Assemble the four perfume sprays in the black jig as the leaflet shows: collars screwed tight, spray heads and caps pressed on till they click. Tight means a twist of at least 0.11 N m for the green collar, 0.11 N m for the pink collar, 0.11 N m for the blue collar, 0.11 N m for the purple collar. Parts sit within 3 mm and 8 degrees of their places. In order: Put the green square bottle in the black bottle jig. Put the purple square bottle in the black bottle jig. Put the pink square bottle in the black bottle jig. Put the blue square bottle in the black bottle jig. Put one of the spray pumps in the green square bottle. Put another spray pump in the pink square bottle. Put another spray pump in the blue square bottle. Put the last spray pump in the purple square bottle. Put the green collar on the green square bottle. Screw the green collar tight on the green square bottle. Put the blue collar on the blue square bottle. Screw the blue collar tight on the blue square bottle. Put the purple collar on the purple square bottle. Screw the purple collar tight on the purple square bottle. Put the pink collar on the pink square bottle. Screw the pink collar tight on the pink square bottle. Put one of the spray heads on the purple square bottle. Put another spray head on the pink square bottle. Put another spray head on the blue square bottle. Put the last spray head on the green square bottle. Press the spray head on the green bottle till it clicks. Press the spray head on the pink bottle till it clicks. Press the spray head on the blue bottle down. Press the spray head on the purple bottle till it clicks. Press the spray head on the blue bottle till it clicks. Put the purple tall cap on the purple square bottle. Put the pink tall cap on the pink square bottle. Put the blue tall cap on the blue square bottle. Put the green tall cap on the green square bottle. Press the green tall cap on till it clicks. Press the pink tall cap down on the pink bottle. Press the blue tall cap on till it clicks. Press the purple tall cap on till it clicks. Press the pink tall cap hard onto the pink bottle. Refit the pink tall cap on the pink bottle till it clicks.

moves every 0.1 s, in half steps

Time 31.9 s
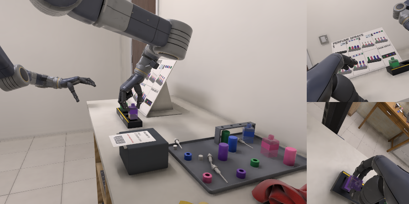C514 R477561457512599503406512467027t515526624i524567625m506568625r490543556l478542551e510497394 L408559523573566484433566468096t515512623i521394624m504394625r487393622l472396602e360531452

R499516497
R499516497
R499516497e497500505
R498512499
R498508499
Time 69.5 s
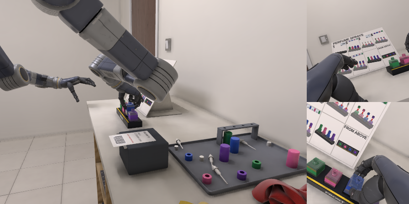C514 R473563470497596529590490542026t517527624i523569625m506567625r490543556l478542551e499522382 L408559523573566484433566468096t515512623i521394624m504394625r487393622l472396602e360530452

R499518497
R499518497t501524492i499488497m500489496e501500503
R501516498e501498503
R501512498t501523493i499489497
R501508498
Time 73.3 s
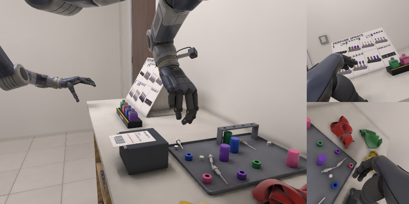C514 R520547380501600500541500409023t515528625i524566626m506566626r490540566l478539560e518469337 L408559523573566484433566468096t515512623i521394624m504394625r487393622l472396602e360530452

R527508444499516502500
R519510465499508502500
R507506483
hold
hold
hold
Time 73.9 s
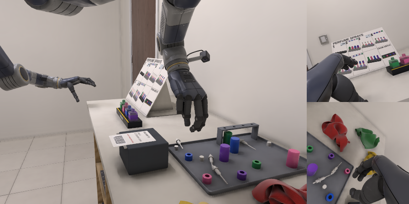C514 R523549374499600500536500407023t515528625i524566626m506566626r490540566l478539560e515468330 L408559523573566484433566468096t515512623i521394624m504394625r487393622l472396602e360530452

R498498499
hold
R497498501
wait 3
Rt503501500i500503500
Rt525513498i501522501m500512503r500500502
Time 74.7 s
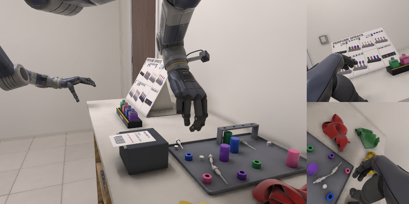C514 R523549374499600500536500407023t516528625i524566626m506566626r490540566l478539560e515468330 L408559523573566484433566468096t515512623i521394624m504394625r487393622l472396602e360530452

Rt545531486i503549493m500540503r498507531l500499511
Rt546548470i502560481m499569489r494546554l493518538
Rt523556458i501552472m498563480r491590535l483561539
Rt495548462m498545474r493593499l478580512
Rt490526478i500512488r500558478l487558490
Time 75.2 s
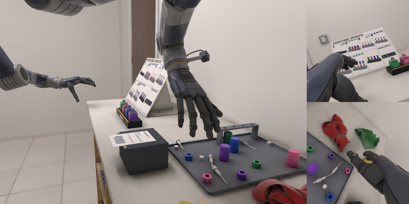C514 R523549374499600500536500407038t571585588i527636605m505640615r482607620l466578606e515468330 L408559523573566484433566468096t515512623i521394624m504394625r487393622l472396602e360530452

Rt491509494i499498502m499502498r502512492l496520488
Rt498494505i494478518m499478515r502494504l499503497
Rt494481512i490446529m499431519r502458518l501485509
Rt485467512i492423521m501404485r505417499l511448510
Rt473458503i497434507m502423458r506415463l519426481
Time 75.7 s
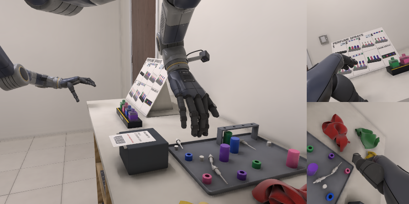C514 R523549374499600500536500407000t552584587i517589628m504579621r485591620l462594603e515468330 L408559523573566484433566468096t515512623i521394624m504394625r487393622l472396602e360530452

Rt470461494i500463498m502465458r505449448l516444461
Rl510479463
Rt490489497i500496499l503497484
Rt497497498m500499494r500500496l501499494
R508498502t498498499i501495499m500500495l500500496
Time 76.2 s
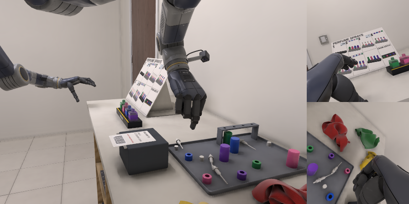C514 R523549374499600500536500407000t523546582i517552626m506544579r490540568l477538563e515468330 L408559523573566484433566468096t515512623i521394624m504394625r487393622l472396602e360530452

R533498511501502498500
R554504517i500497499
R566516521
R560530518e514516534
R537550511e512524529
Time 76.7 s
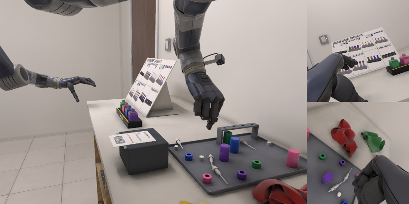C514 R537553379500600500535500406000t521544581i517547624m506544575r490540566l477539559e517470335 L408559523573567484433566468096t515512623i521394624m504394625r487393622l472396602e360530452

R514560503
R502552501
R498534499
R498516499
R498502499
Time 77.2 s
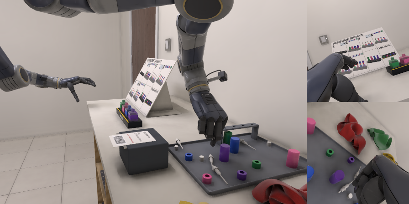C514 R539564380500600500535500406000t521544581i517547624m506544575r490540566l477539559e518477338 L408559523573566484433566468096t515512623i521394624m504394625r487393622l472396602e360531452

hold
hold
R498514499
R497528501
R497534501
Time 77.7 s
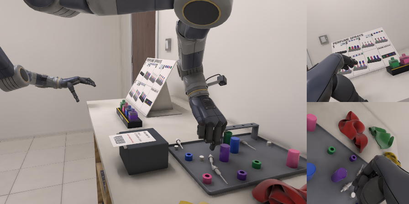C514 R539568380500600500535500406000t521544581i517547624m506544575r490540566l477539559e518480339 L408559523573566484433566468096t515512623i521394624m504394625r487393622l472396602e360531452

R498530499e501518514
R496524498e502508510
R496516498
R498510499
R499506502
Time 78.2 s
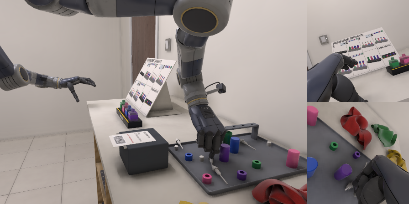C514 R539574380500600500535500406000t521544581i517547624m506544575r490540566l477539559e518483341 L408559523573566484433566468096t515512623i521394624m504394625r487393622l472396602e360530452

R501502512
R501500523
R501502532i500501500
R499502536
R497504537i500501500
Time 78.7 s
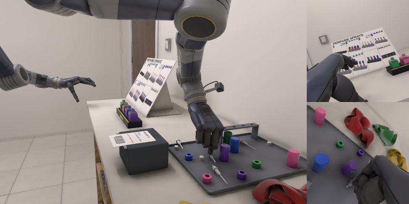C514 R540574386501600499535499406000t521544581i517548625m506544575r490540566l477539559e519484346 L408559523573566484433566468096t515512623i521394624m504394625r487393622l472396602e360530452

R498504538i500502501
R497506537i500502501
R497498528i500502501
R497486514e503494515
R496472503i500499500e504482502
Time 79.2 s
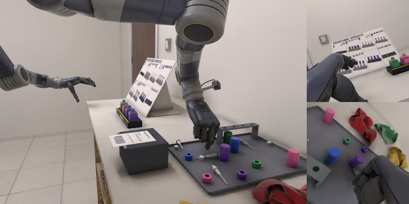C514 R539574394500600500535500406000t521544581i518549625m506544575r490540566l477539559e520486353 L408559523573567484433566467096t515512623i521394624m504394625r487393622l472396602e360530452

R496454498e504472493
R499446497e504466493
R498462499e502480496
R498486499
hold
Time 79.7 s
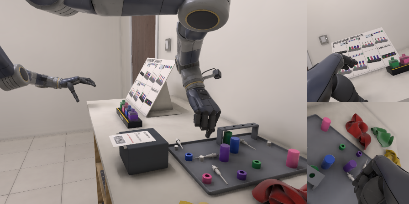C514 R539564394500600500535500406000t521544581i518547624m506544575r490540566l477539559e521480351 L408559523573566484433566468096t515512623i521394624m504394625r487393622l472396602e360530452

hold
hold
hold
R497496480
R498496461
R499496450
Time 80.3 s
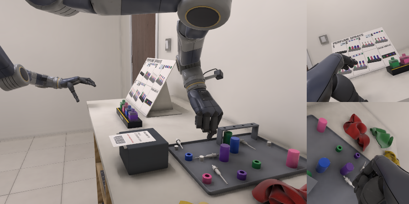C514 R539564390500600500535500406000t521544581i518547624m506544575r490540566l477539559e520480347 L408559523573566484433566468096t515512623i521394624m504394625r487393622l472396602e360530452

R499500450
R500508462e493496474
R500514475e497500489
R499510488
hold
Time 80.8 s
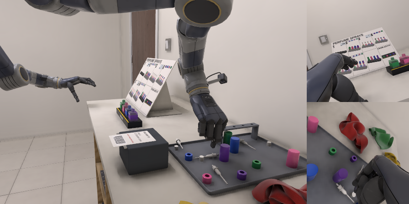C514 R540566381500600500535500406000t521544581i518547624m506544575r490540566l477539559e519479340 L408559523573566484433566468096t515512623i521394624m504394625r487393622l472396602e360530452

hold
R496498498
R496500498
R497514496
R496528498
R498532499
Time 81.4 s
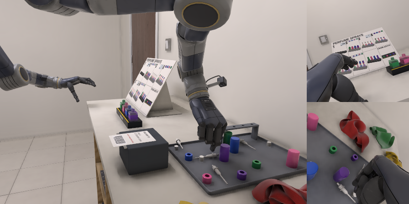C514 R540570381500600500535500406000t521544581i518547624m506544575r490540566l477539559e519481340 L408559523573566484433566468096t515512623i521394624m504394625r487393622l472396602e360530452

R498530499
R498524499
R498516499
R498510499
R497506501
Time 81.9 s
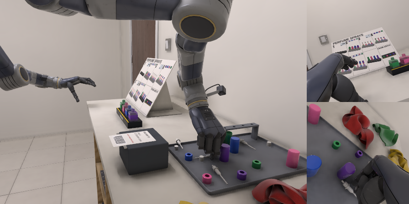C514 R540576381500600500535500406000t521544581i518547624m506544575r490540566l477539559e518485342 L408559523573566484433566468096t515512623i521394624m504394625r487393622l472396602e360530452

R499502511e505500516
R500500522e507502526
R496498529e507504531
R493498530
R489498530
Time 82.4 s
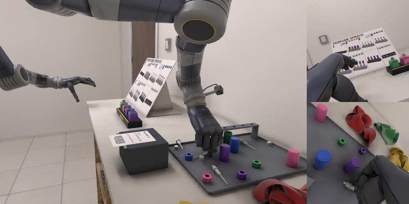C514 R539576386500600500535500406000t521544581i518547624m506544575r490540566l477539559e519486347 L408559523573566484433566468096t515512623i521394624m504394625r487393622l472396602e360530452

R483498527
R481498524
R481496519
R487486511
R494474503
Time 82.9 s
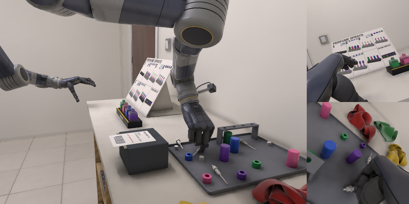C514 R535576393500600500535500406000t521544581i518547624m506544575r490540566l477539559e520487352 L408559523573566484433566468096t515512623i521394624m504394625r487393622l472396602e360530452

R498456499
R499446497e505468496
R499462497
hold
hold
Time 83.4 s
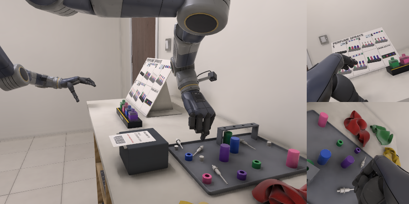C514 R535566393500600500535500406000t521544581i518547624m506544575r490540566l477539559e521482350 L408559523573566484433566468096t515512623i521394624m504394625r487393622l472396602e360530452

hold
hold
R501488503492482519500
R503476506482466538500
R505474507475460543500
R503480508473460542500
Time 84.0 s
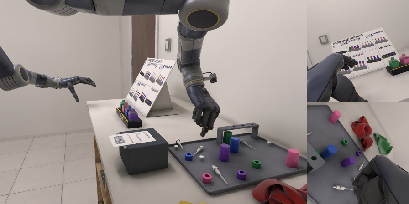C514 R536563394480597487553500415000t521544581i518547624m506544575r490540566l477539559e522479355 L408559523573566484433566468096t515512623i521394624m504394625r487393622l472396602e360530452

R502484510471460539500
R501486512468462535500e500494568
R498498512471466530500e498502573
R498510512474472523500
R496510507486484513500
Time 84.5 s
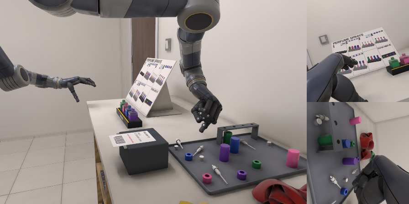C514 R535561396461579452578500437000t521544581i518547624m506544575r490540566l477539559e521479371 L408559523573567484433566467096t515512623i521394624m504394625r487393622l472396602e360531452

hold
hold
hold
hold
Rt500501502i499504501
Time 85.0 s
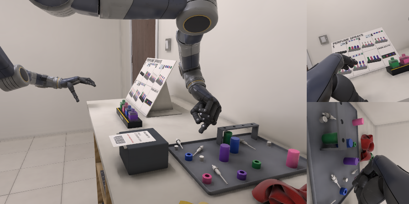C514 R535561396461578450579500439000t521544581i518547624m506544575r490540566l477539559e521480372 L408559523573566484433566468096t515512623i521394624m504394625r487393622l472396602e360531452

Rt499498517i498518504
Rt497481538i497538504l501500500
Rt495458540i498545501
Rt496449523i500541495
Rl501500500
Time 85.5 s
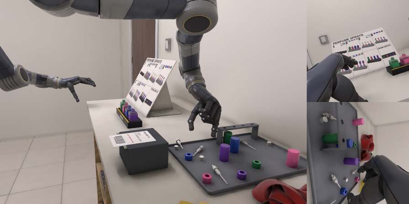C514 R535561396461578450579500439047t516506625i515594627m506544575r490540566l478539559e521480372 L408559523573566484433566468096t515512623i521394624m504394625r487393622l472396602e360531452

Rt499483498
Rt499493498
hold
Rt500498500
R498500499t500512501i500495500
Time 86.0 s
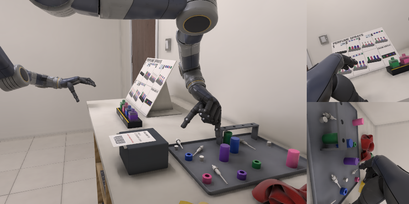C514 R535561396461578450579500439069t515488623i515601625m506544575r490540566l479539559e521480372 L408559523573566484433566468096t515512623i521394624m504394625r487393622l472396602e360531452

R499506497t500517500i499489500
R499514497499502497500t500515497
R498516499t500511491
R498516499500500500500t500512484i500493487
R498516499t501511486i501489482
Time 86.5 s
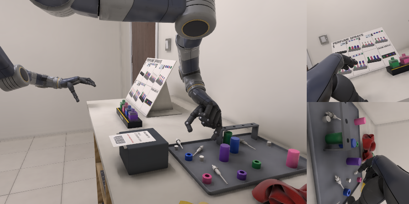C514 R535565396461578450578500438039t516511615i515586623m506544575r490540566l479539559e521483373 L408559523573566484433566468096t515512623i521394624m504394625r487393622l472396602e360531452

R498516499t501511491i502490484
R499516497t501510497i502490493
R499514497t501511500i501489499
Rt500504500i500496500
Rt500504499i501495498m500500498r500500498l500501499
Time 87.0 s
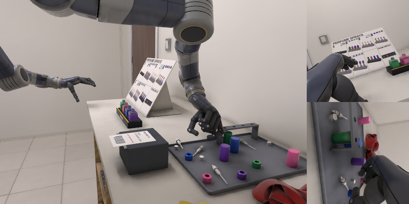C514 R535569396461578450579500438015t517527607i517569608m506544575r490540566l479539559e520485374 L408559523573566484433566468096t515512623i521394624m504394625r487393622l472396602e360531452

Rt500496500i501495500m500500499r500500499l500501500
Rt500499500r500500501
Rt500501500i500498501m500500501r500500501l501500501
Rt501504500
R496508498t501506498i501493497m500500499r500500499l500500499
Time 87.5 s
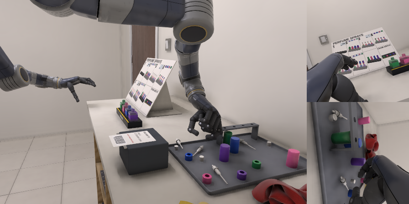C514 R535569396461578450579500438012t517528606i518565608m506544574r490540566l479539560e520485374 L408559523573566484433566468096t515512623i521394624m504394625r487393622l472396602e360531452

R496524498t501501500i499500500m500500501r501500500l500499500
R496536498t500500501i500501501m500500501r501500500
R496540498m500500501r500500501e491524518
R498536499i500501500r499500500
R498528499500500500500
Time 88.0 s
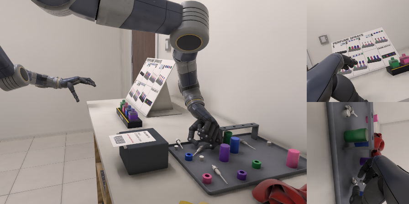C514 R535577396461578450578500438010t518529607i518564608m506544575r490540566l479538560e518491377 L408559523573566484433566468096t515512623i521394624m504394625r487393622l472396602e360530452

R498518499l500501500
hold
R498504499t501499500
hold
hold
R498500499
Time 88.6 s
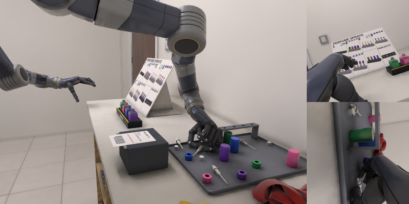C514 R535580396461578450578499438010t517529606i518565607m506544575r490540566l478539560e518492378 L408559523573566484433566468096t515512623i521394624m504394625r487393622l472396602e360530452

Rt501503501i500497501
Rt501504501i501496501
R498500499i501495500
Rt501504500i501495500
Ri500494500
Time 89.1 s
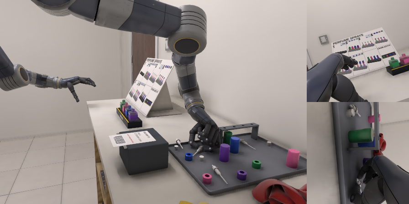C514 R535579396461578450579499438004t517533607i518561608m506543574r490540566l478539560e518492378 L408559523573566484433566468096t515512623i521394624m504394625r487393622l472396602e360530452

Ri500495500
R496500498t500497500i501494500
hold
R496498500i501494500
R495492502i501494499
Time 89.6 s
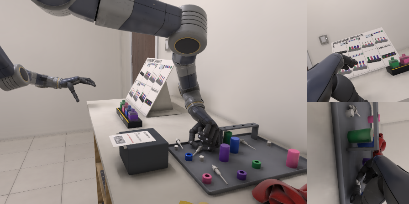C514 R535579396461578450579500438004t517531607i519555609m506543574r490540566l478539560e518492377 L408559523573566484433566468096t515512623i521394624m504394625r487393622l472396602e360530452

R496484500t500501500i500499499
R497474496t500505498i500498497m500500499r500500499l500500499
R497472496t500504498i500498498m500500497r500500497l501500497
R498480499
Rt500501499m500500497r500500497l501500497
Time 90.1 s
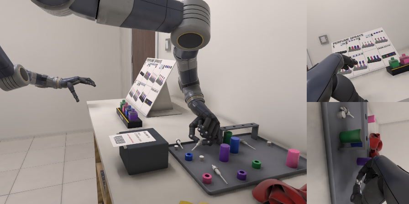C514 R535574396461578450579500438002t518533607i518557609m506544572r490540563l479539557e519489376 L408559523573566484433566468096t515512623i521394624m504394625r487393622l472396602e360530452

Rm500500497r500501498
hold
R496496500500498500500
R486474513505494496500
R473452531511488492500e508460502
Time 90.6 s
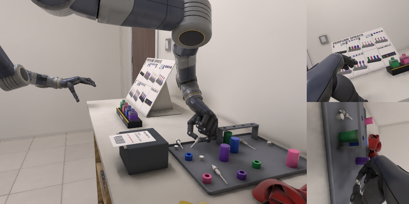C514 R534571399464580451580500441003t518532607i518556609m506544569r490541562l479539556e519487375 L408559523573566484433566468096t515512623i521394624m504394625r487393622l472396602e360530452

R453442554517480489500
R438440576524474485500
R429442587529468484500
R427448588533462484500t500502498m500500499r500501498l500501499e497462528
R426450590540458485500i501495497m500500498e496466525
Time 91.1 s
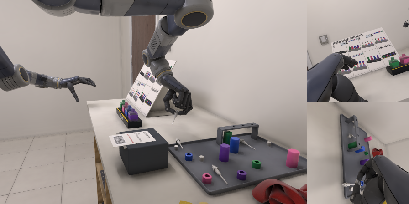C514 R517556421489594467594499467002t518532607i518556609m506544569r490541561l479540555e520476379 L408559523573566484433566468096t515512623i521394624m504394625r487393622l472396602e360530452

R426452590545456488500t500503498m500500497r500501498l500501498e495472522 Le501494507
R427458588547456493500i501494497r500501498e494480520
R428464589548454496500m500501498r500501497l500501498e498486512
R427472591550452499500t499503498m500501498l500501498e496498512
R426482592552450505500m500501498r500501498e500508504
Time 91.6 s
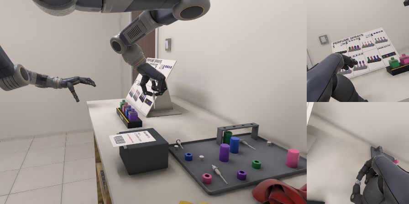C514 R498547448500600510599499510003t518533607i518557609m506545565r490543557l478542552e519471384 L408559523573566484433566468096t515512623i521394624m504394625r487393622l472396602e360530452

R427492595552452509500m500501498l500500499e500520500 Le498496504
R430496594550454513500e499532497
R432502595545454517500e500538496
R433504598543456518500e498546499
R433504598537460520500e490556511
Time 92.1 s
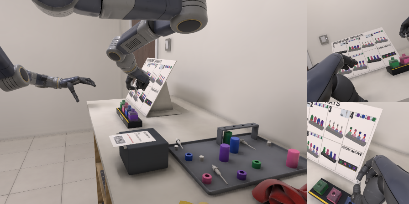C514 R477546476474586545586499551003t517533607i518557609m506545563r490543557l478542551e519479384 L408559523573566484433566468096t515512623i521394624m504394625r487393622l472396602e360531452

R434504594533464519500e485554519
R443506587526472518500e480550530
R451508576519478515500e478544534
R463512557513486509500e479534532
R475518539508492506500
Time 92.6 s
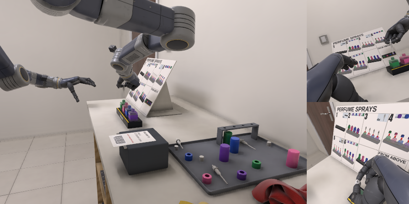C514 R462547497453572551573499568003t517533607i518557609m506545563r490543557l478542551e514490392 L408559523573566484433566467096t515512623i521394624m504394625r487393622l472396602e360530452

R488514519
hold
R501500498i501495497
Rt500501498i501496497m500499501r500499500
Rm500499503r500499502l501499502
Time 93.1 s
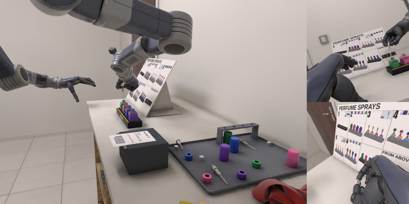C514 R461549498452571552573499569003t517533607i518557609m506545564r490543557l478541551e512492394 L408559523573566484433566468096t515512623i521394624m504394625r487393622l472396602e360530452

Ri501496498
R501500498t500501499m500499503r500499503l501499502
hold
hold
hold
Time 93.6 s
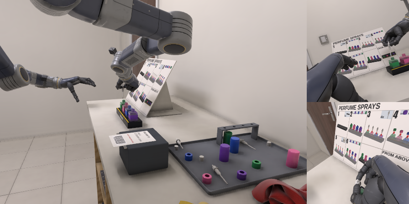C514 R462549498452571552573499569002t517533606i519557609m506544567r490541560l479540554e512492393 L408559523573566484433566468096t515512623i521394624m504394625r487393622l472396602e360530452

R499498497501516498500
R500498496501534498500
R496500495500540500500e471540525
R496500495500540500500
R495498497502542501500t500502499i501495497e464528538
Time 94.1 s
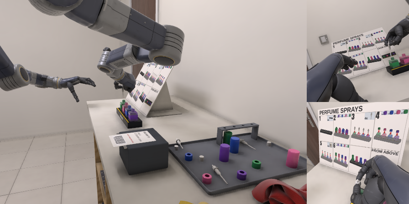C514 R462549498470571564590499543002t517533606i519556609m506544567r490541560l479540554e507500397 L408559523573566484433566468096t515512623i521394624m504394625r487393622l472396602e360530452

R497500496500542500500t500501499
R497500496500540500500t500502498m500501499r499500499
R496498498500538500500t500501499i500496498
R498498499501524498500t500502499
R499500497t500501499e486512506
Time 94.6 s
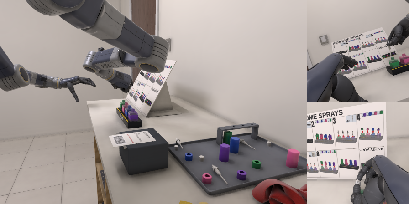C514 R462549498491571570599499515003t517533607i518557609m506544566r490541559l479540554e497506407 L408559524573566484433566468096t515512623i521394624m504394625r487393622l472396602e360530452

Rm500500501
Rr500500501l500500501
hold
hold
R500498500500484500500
